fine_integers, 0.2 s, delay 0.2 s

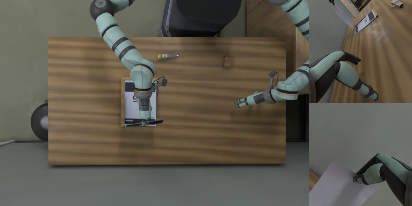R 721 -196 257, 55 9 -83, 82 13 56, 0, tips 13 33 106, 14 42 105, 6 37 60. L 558 222 87, 0 -1 -100, -57 82 -1, 81, tips 13 11 103, 18 -88 105, 3 -89 105. Base. Camera 640 -199 1313, 0 2 -100, -17 99 2
72136,-19640,25731,17495,20477,6273,0,1252,3261,10560,1405,4248,10520,570,3682,6013,55750,22174,8740,-9418,29945,-127,8060,1290,1083,10315,1808,-8832,10453,345,-8933,10499,0,0,0

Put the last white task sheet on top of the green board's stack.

72388,-20690,25965,17554,20308,6218,20,1298,3875,10397,1458,3836,10322,572,3681,6001,55738,22192,8750,-9418,29944,-133,8024,1297,1080,10317,1804,-8876,10438,352,-8925,10489,11,-13,-3
